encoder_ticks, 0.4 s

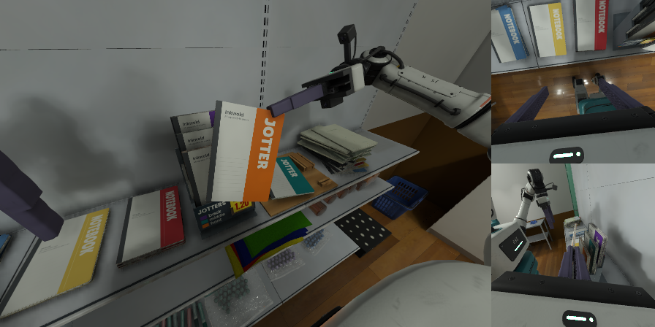R joints 114 80 -97 91 -15 79 -48, 426 -259 302, 9 96 -27, 92 -18 -34, 5. L joints 149 39 -109 107 -43 97 -117, 334 165 263, 0 0 -100, 0 -100 0, 128. Torso joints 392. Base. Head -28 36. Camera 147 -41 416, 71 -38 -59, -47 -88 0
3346,2959,944,3083,1873,2949,1497,5,3739,2494,804,3264,1563,3157,716,128,392,0,0,2048,1731,2460

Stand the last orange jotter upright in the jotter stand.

3407,2723,938,2919,1833,3030,1442,0,3740,2493,805,3263,1565,3158,717,128,392,0,0,2048,1732,2461
